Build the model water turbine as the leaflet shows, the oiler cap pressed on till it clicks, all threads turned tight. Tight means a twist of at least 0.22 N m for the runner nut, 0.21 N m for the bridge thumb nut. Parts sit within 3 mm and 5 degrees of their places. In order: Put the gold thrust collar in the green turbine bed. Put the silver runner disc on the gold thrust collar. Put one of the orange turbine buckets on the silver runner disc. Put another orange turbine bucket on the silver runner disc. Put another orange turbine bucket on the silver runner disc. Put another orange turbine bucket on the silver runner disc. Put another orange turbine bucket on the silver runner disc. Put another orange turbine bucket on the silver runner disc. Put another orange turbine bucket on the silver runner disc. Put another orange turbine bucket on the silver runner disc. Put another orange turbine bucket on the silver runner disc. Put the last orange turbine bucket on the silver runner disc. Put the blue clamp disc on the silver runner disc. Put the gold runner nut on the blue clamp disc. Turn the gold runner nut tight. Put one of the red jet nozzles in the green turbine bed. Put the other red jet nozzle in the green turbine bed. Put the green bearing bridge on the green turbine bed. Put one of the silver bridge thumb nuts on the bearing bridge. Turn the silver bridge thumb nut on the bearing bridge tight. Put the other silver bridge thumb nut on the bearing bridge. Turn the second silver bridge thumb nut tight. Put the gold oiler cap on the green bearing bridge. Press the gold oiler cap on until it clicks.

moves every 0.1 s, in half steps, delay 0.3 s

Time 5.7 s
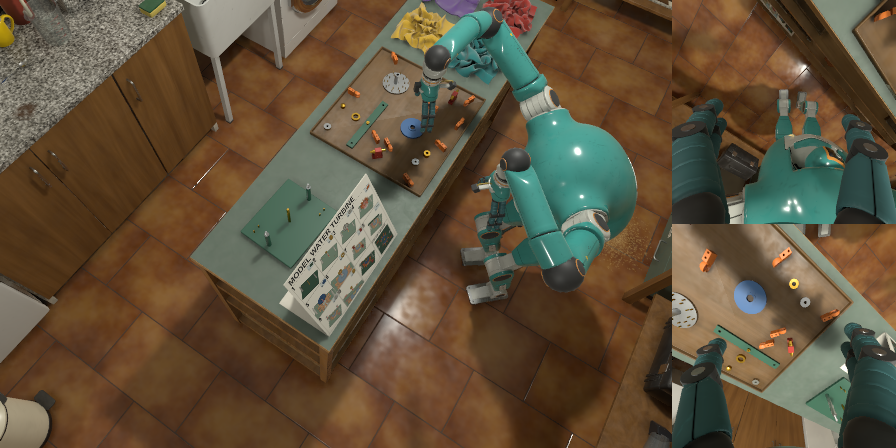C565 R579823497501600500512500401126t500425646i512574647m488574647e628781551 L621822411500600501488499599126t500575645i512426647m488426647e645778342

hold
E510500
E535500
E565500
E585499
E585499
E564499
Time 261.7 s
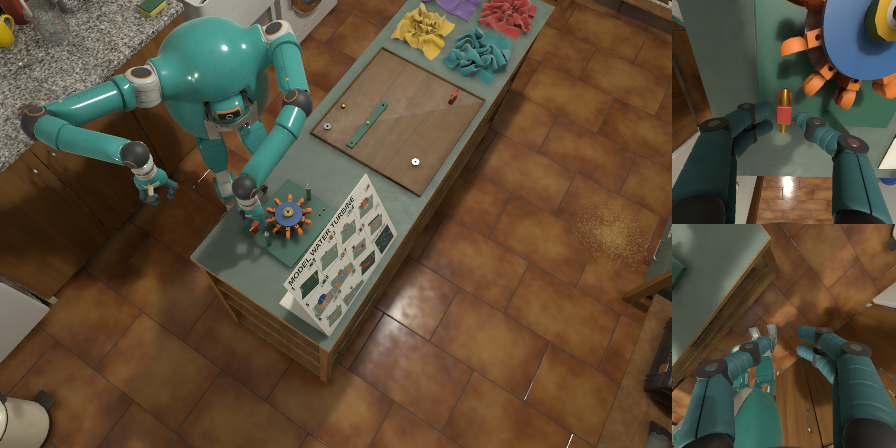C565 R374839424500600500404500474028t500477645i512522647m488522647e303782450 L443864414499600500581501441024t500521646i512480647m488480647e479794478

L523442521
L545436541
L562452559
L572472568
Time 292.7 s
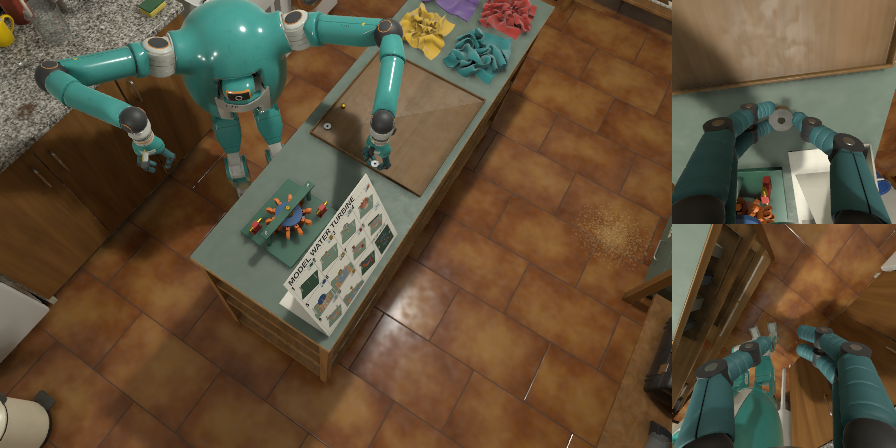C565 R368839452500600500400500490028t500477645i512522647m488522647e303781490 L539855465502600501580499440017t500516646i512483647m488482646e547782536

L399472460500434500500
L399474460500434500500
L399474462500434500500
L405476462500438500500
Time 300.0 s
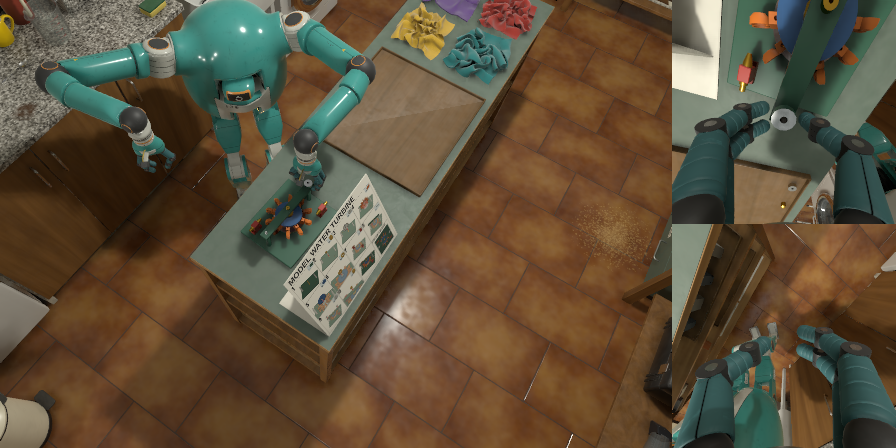C565 R368839452500600500400500490028t500477645i512522647m488522647e303782490 L487850443500600500401500513031t500525646i512476647m488477647e527788507

L500500500500398500500
L500500500500398500500
L500500500500398500500e496482504
L500500500500398500500
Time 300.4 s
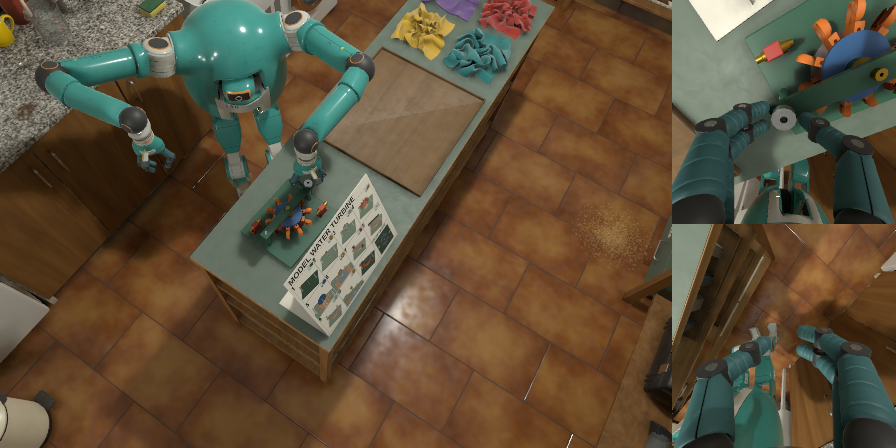C565 R368839452500600500400500490028t500477645i512522647m488522647e303781490 L487850443500600500419500441031t500525646i512476647m488477647e526786507

L500498500500398500500
L500500500500398500500
L500500500500398500500
L500500500500398500500
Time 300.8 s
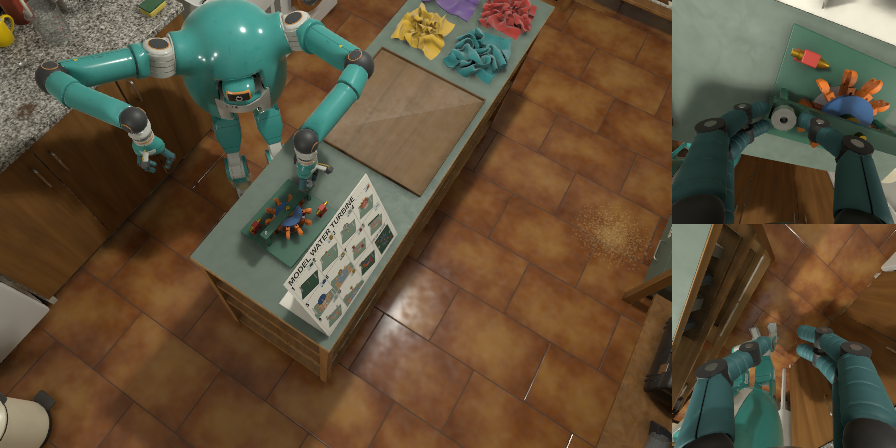C565 R368839452500600500400500490028t500477645i512522647m488522647e303782490 L487850443500600500484500401031t500525646i512476647m488477647e525783507

L500500500500398500500
L500500500500398500500e492480503
L500500500500398500500
L500498500500398500500
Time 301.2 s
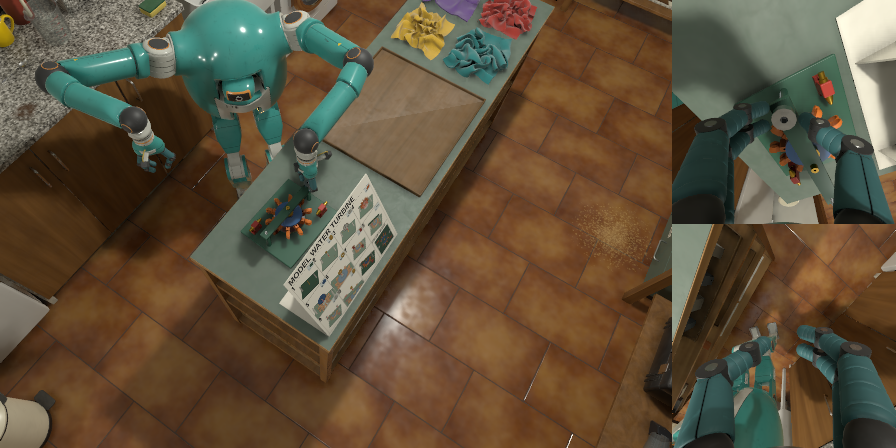C565 R368839452500600500400500490028t500477645i512522647m488522647e303782490 L487850443500600499558500419031t500525646i512476647m488477647e524780508

L500502500500398500500
L500500500500398500500
L500500500500402500500
L500500500500418500500
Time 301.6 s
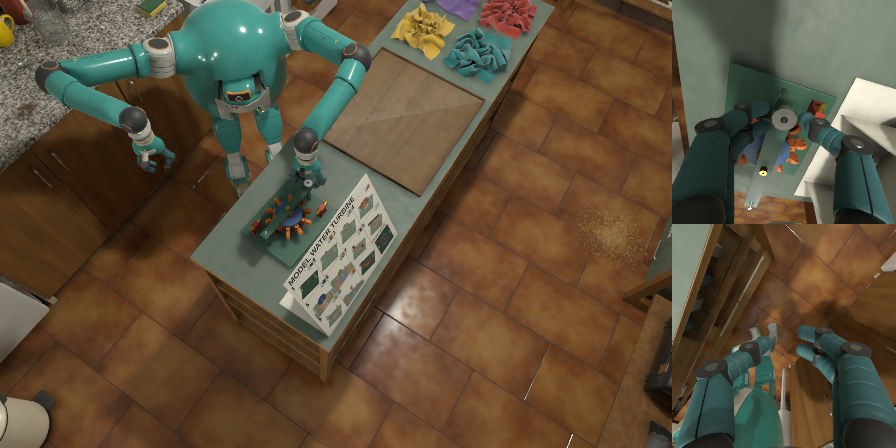C565 R368839452500600500400500490028t500477645i512522647m488522647e303782490 L487850443500600499598500482031t500525646i512476647m488477647e522777508

L500500500500442502500
L500500500500470500500
L500500500500490500500
hold
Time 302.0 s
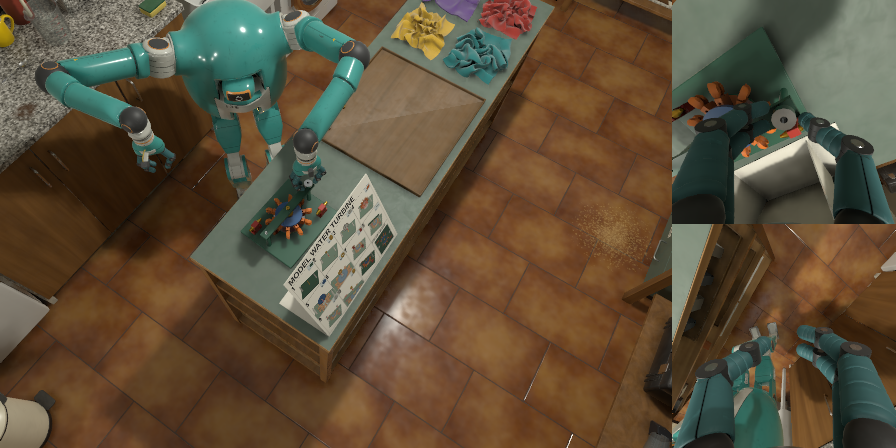C565 R368839452500600500400500490028t500477645i512522647m488522647e303782490 L487850443500600500588500547031t500525646i512476647m488477647e521775508

hold
L500500500500502500500t500495500i500506500m500505500
L500498500500504500500
L500498500500504500500t500495500i500506500m500505500
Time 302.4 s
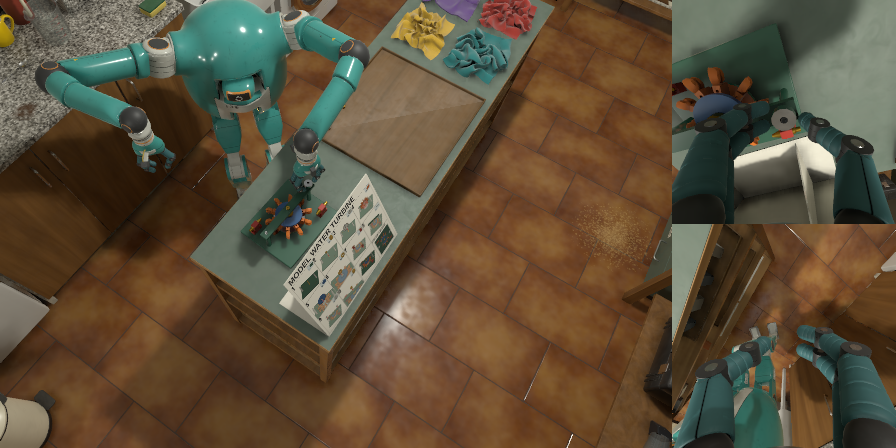C565 R368839452500600500400500490028t500477645i512522647m488522647e303782490 L487850443500600499584500554031t500525646i512476647m488477647e521774508

L500500500500504500500t500495500i500506500m500505500
L500500500500506500500t500499500i500506500m500505500
L500500500500508500500i500506500m500502500
L500500500500508500500t500492497i500505498m500504498
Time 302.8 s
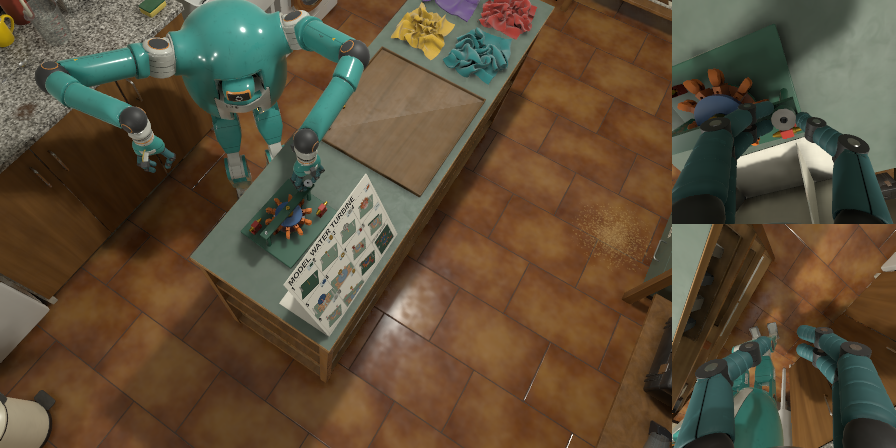C565 R368839452500600500400500490028t500477645i512522647m488522647e303782490 L487850444500600500585500553022t500521646i512482647m488481647e521775508

L500500500500512500500t500480492i500512494m500512495
L500500500500528500500t500471485i500520490m500520491
L500498500500548500500t500470484i500522489m500521490
L500498500500572500500t500471485m500521491e502502500
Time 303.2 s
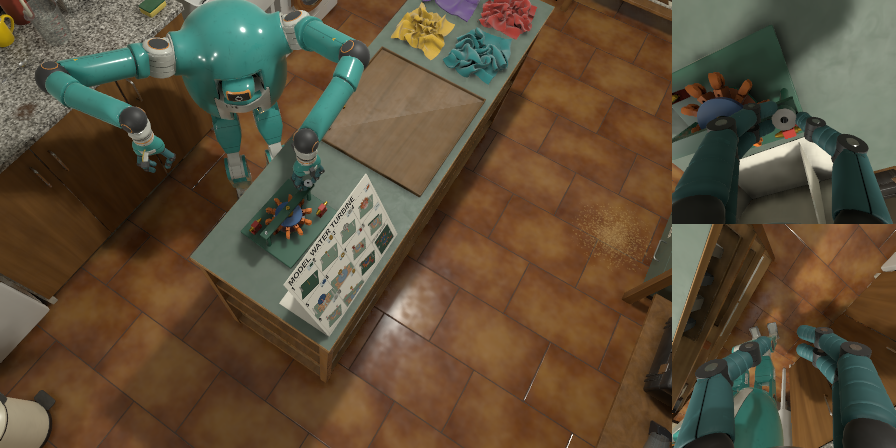C565 R368839452500600500400500490028t500477645i512522647m488522647e303782490 L487850443500600499588500547018t500520646i512485647m488484647e521775508

L498498500500592500500
L498498500500600500500
L498498500500602500500
L498498500500602500500
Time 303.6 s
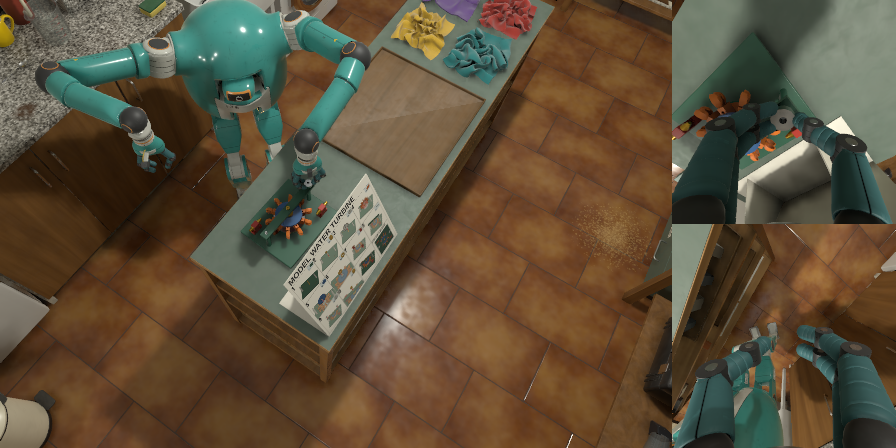C565 R368839452500600500400500490028t500477645i512522647m488522647e303782490 L487850444500600500600500506015t500518645i512486646m488484646e522776508

L498498500500602500500
L498498502500602500500
L498498502498604500500
L498498502500604500500e504504502
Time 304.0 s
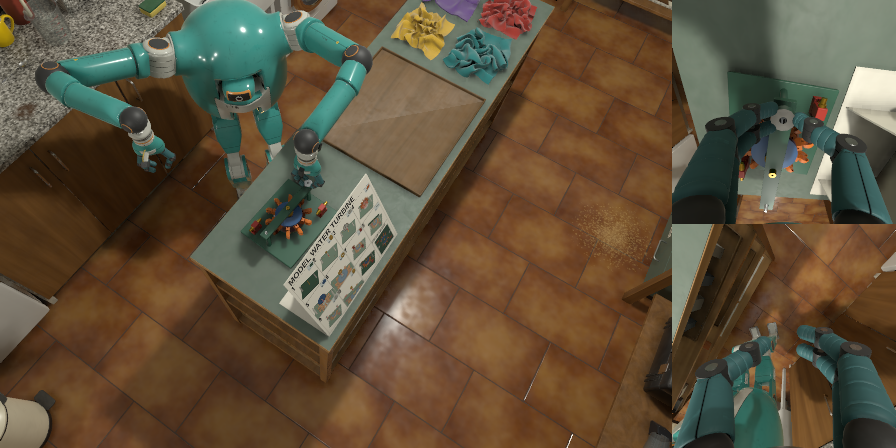C565 R368839452500600500400500490028t500477645i512522647m488522647e303782490 L487850443500600500576500435015t500518645i512486646m488485646e524780508

L498498502500602500500
L500498502500602500500
L500498502500604500500
L500498502500602500500
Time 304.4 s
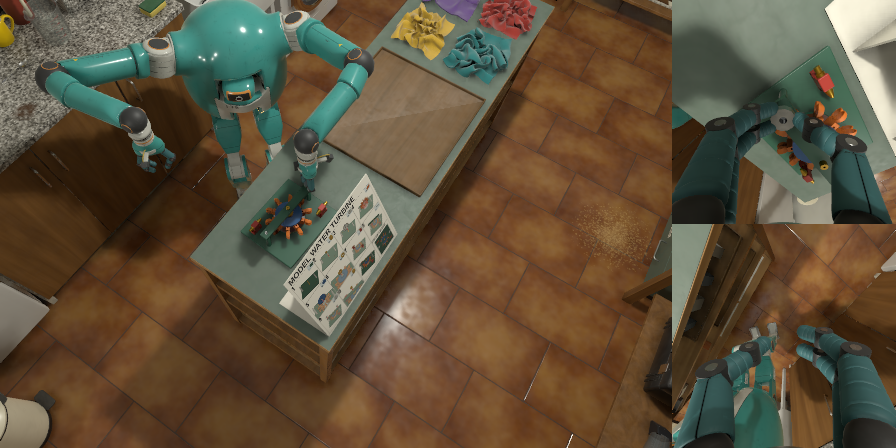C565 R368839452500600500400500490028t500477645i512522647m488522647e303782490 L487850443500600500508500400015t500518645i512486646m488485646e525782507

L500498502500602500500
L500498502500604500500
L500498502500602500500e502504500
L502498502500602500500
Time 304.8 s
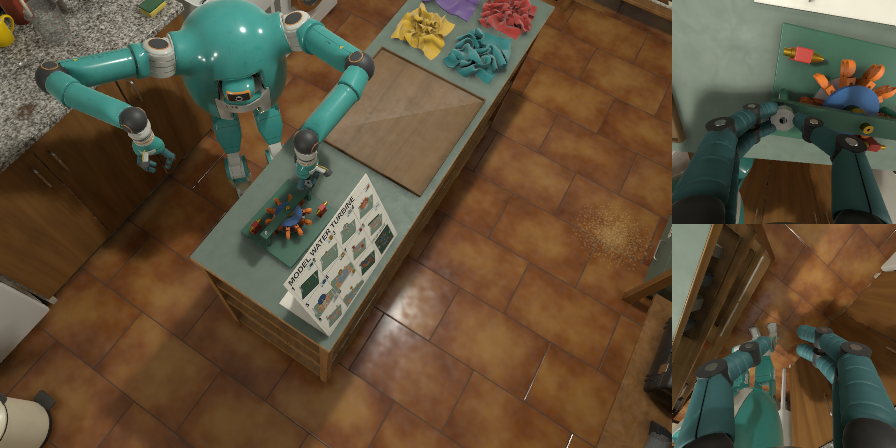C565 R368839452500600500400500490028t500477645i512522647m488522647e303782490 L487850443500600500436500423015t500518645i512486646m488485646e526786507

L502498502498604500500
L502498502498604500500
L502498500500602500500
L502498500500602500500
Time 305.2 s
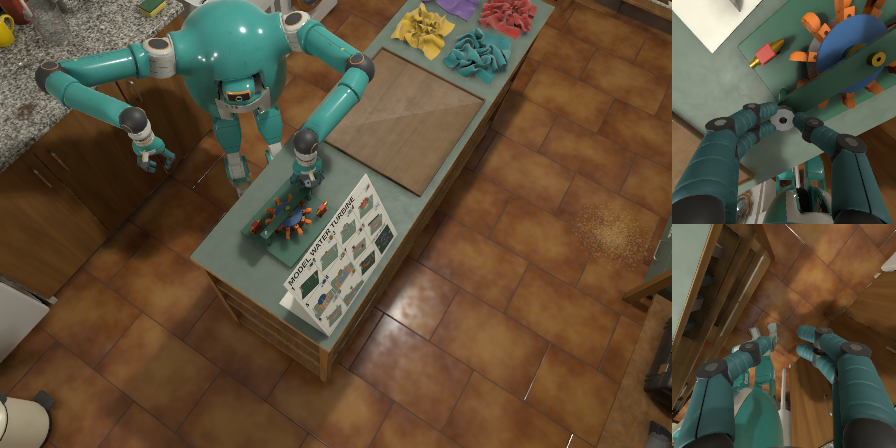C565 R368839452500600500400500490028t500477645i512522647m488522647e303782490 L486850443500600500400500491015t500518645i512486646m488485646e527788507

L502498500500602500500e500500500
L502498500500602500500
L502498500500602500500
L502498498500602500500
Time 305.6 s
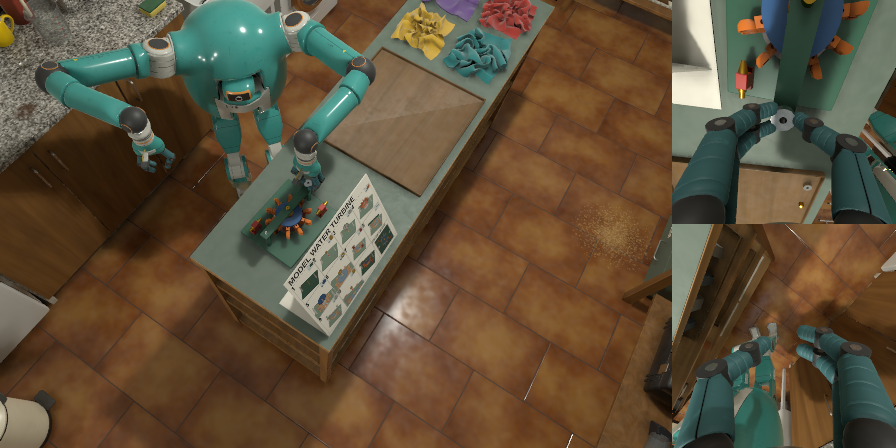C565 R368839452500600500400500490028t500477645i512522647m488522647e303782490 L486850444500600499423500563015t500518645i512486646m488485646e527790507

L502498498500600500500
L502498498500582500500
L500498498500558500500
L500498498500530500500
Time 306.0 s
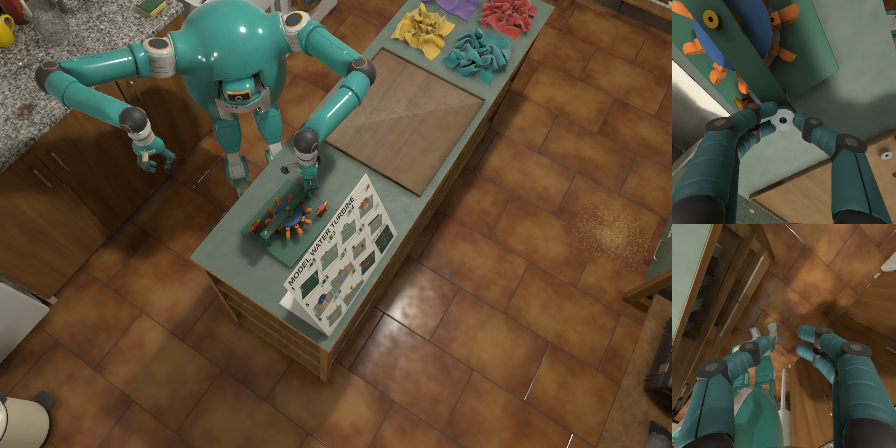C565 R368839452500600500400500490028t500477645i512522647m488522647e303782490 L487850444500600500488500599015t500518645i512486646m488485646e528792506

L500498498500510500500
hold
hold
L500498498500496500500t500485494i500511496m500511496
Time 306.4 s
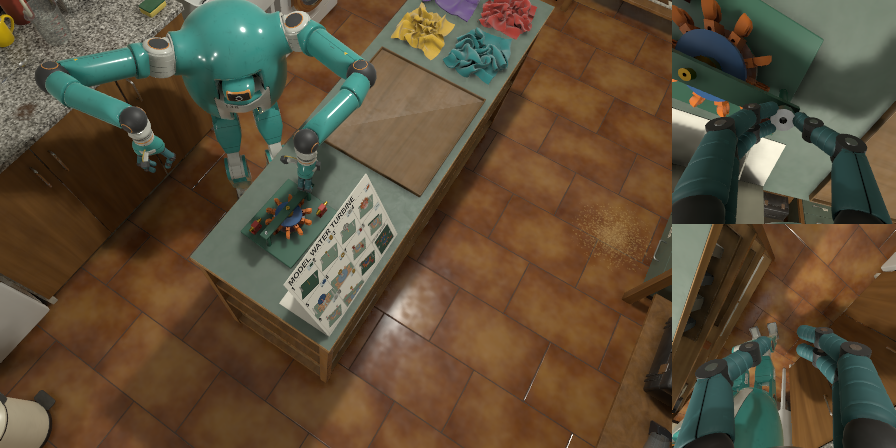C565 R368839452500600500400500490028t500477645i512522647m488522647e303782490 L487850444500600500525500597015t500518645i512486646m488485646e528793506

L500498498500492500500t500499500i500501500m500501500
L500498498500490500500t500501500i500499500m500499500
L500498500500484500500t500502500i500497500m500497500
L500500500500470500500t500503499i500496499m500496499
